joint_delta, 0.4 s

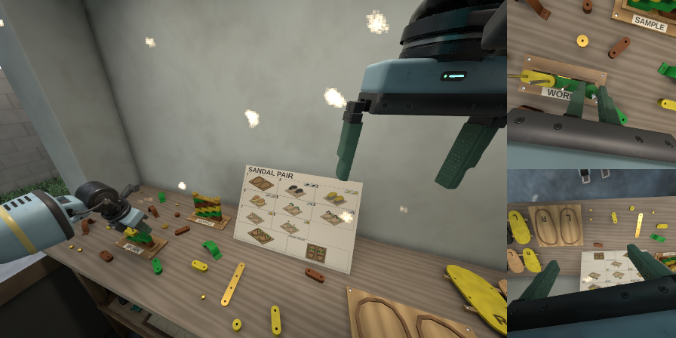R joints 148 28 -78 91 -57 115 -107, 412 -129 451, 0 0 -100, 0 100 0, 110. L joints 93 69 -70 88 -100 67 8, 577 471 97, 38 -8 -92, -19 -98 1, 21. Torso joints 427. Base. Camera 194 15 548, 89 15 -43, 16 -99 0

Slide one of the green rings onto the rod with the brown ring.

L478495493497485474505480 B500500500
